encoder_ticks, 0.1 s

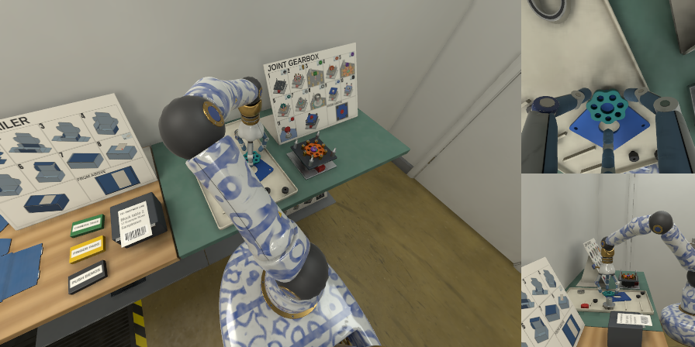R joints -33 41 -64 102 41 65 105, 505 -97 34, 0 0 -100, -86 -51 0, 72, tips 0 -36 146, 30 17 147, -53 31 146. Torso joints 446. Base. Camera 6 118 613, 54 -27 -80, -45 -89 0
1673,2514,1321,3203,2511,2782,3239,72,0,-36,146,30,17,147,-53,31,146,446,0,0,2048

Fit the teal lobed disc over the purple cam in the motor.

1679,2520,1329,3209,2518,2771,3233,71,0,-36,146,30,17,146,-52,30,146,446,0,0,2048
